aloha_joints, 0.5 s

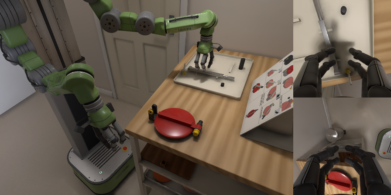R joints 0 -16 64 69 40 -119 -140, 559 -196 124, 34 0 -94, -94 0 -34, 14, tips 18 -15 147, 18 15 146, -18 14 147, -18 -15 147. L joints 34 24 46 27 44 -118 92, 553 490 79, 6 -5 -100, -9 -100 4, 32, tips 19 24 146, 18 -24 147, -18 -24 146, -18 24 146. Torso joints 797. Base. Camera 941 -424 671, -52 56 -64, 77 63 -7
[0.587, 0.426, 0.805, 0.471, 0.769, -2.066, 1.602, 0.25, 0.019, 0.024, 0.146, 0.018, -0.024, 0.147, -0.018, -0.024, 0.146, -0.018, 0.024, 0.146, 0.000, -0.286, 1.120, 1.206, 0.707, -2.081, -2.435, 0.11, 0.018, -0.015, 0.147, 0.018, 0.015, 0.146, -0.018, 0.014, 0.147, -0.018, -0.015, 0.147, 0.797, 0.000, 0.000, 0.000]

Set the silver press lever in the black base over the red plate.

[0.646, 0.415, 0.766, 0.519, 0.685, -1.886, 1.667, 0.25, 0.019, 0.024, 0.146, 0.018, -0.024, 0.147, -0.018, -0.024, 0.146, -0.018, 0.024, 0.146, 0.000, -0.285, 1.118, 1.206, 0.705, -2.080, -2.436, 0.11, 0.018, -0.015, 0.147, 0.018, 0.015, 0.147, -0.018, 0.015, 0.147, -0.018, -0.015, 0.147, 0.797, 0.000, 0.000, 0.000]
